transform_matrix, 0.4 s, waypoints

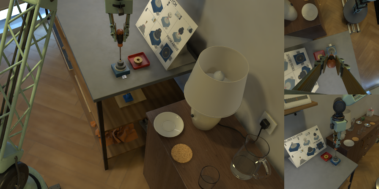R 646 561 253, 1 3 -100, -92 39 0, 32. Camera 251 -539 1266, 27 56 -78, 92 -39 4
matrix: -0.389 -0.921 0.010 0.646 -0.921 0.389 0.027 0.561 -0.029 0.002 -1.000 0.253; gripper: 0.032

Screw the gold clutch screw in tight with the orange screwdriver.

matrix: -0.867 -0.498 0.028 0.645 -0.498 0.867 0.018 0.563 -0.033 0.001 -0.999 0.250; gripper: 0.000
